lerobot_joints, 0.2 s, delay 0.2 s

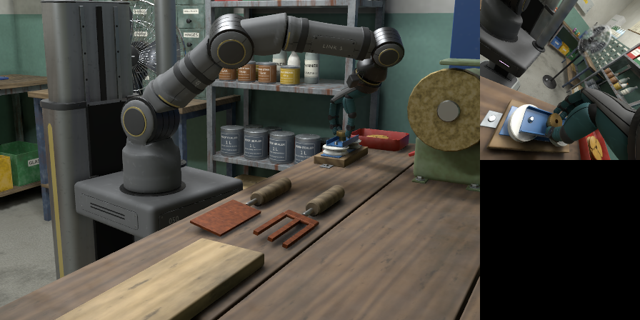R joints -10 44 40 62 6 99 -116, 377 290 65, 0 0 -100, -95 31 0, 24, tips 13 21 105, 18 58 106, 3 58 105. Torso joints 393. Base. Camera 1025 -797 312, -64 73 -25, 75 66 0
{"j1.pos": -10.3, "j2.pos": 43.6, "j3.pos": 40.0, "j4.pos": 62.5, "j5.pos": 6.3, "j6.pos": 99.1, "j7.pos": -116.2, "grip.pos": 30, "thumb_x.pos": 12.8, "thumb_y.pos": 21.1, "thumb_z.pos": 104.8, "index_x.pos": 17.9, "index_y.pos": 57.6, "index_z.pos": 105.8, "middle_x.pos": 3.1, "middle_y.pos": 57.8, "middle_z.pos": 105.4, "t1.pos": 392.9, "forward.pos": 0.0, "left.pos": 0.0, "turn_left.pos": 0.0}

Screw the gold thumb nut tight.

{"j1.pos": -0.9, "j2.pos": 29.7, "j3.pos": 38.6, "j4.pos": 82.6, "j5.pos": 19.2, "j6.pos": 76.4, "j7.pos": -98.3, "grip.pos": 8, "thumb_x.pos": 13.8, "thumb_y.pos": 37.3, "thumb_z.pos": 99.6, "index_x.pos": 16.9, "index_y.pos": 46.8, "index_z.pos": 102.4, "middle_x.pos": 3.1, "middle_y.pos": 54.0, "middle_z.pos": 103.6, "t1.pos": 392.9, "forward.pos": 0.0, "left.pos": -0.1, "turn_left.pos": 0.0}
